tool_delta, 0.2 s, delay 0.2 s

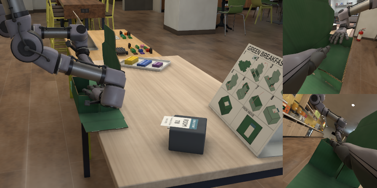R -184 533 1238, -29 86 42, -21 -49 85, 29, tips 56 104 74, 30 143 97, 5 153 102, -20 145 97, -44 120 86. L -267 494 1438, -32 86 -40, -87 -11 48, 29, tips 56 -104 74, 30 -143 97, 5 -154 102, -20 -144 98, -44 -122 85. Base. Camera 1345, 0 35 94, 100 -1 0

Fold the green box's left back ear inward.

R504497510499503501502t505498500i500500500m500500500r500500500l501500500 L462533489491498516500t500500500i500500500m500499500r500499498l500500500 B500500500
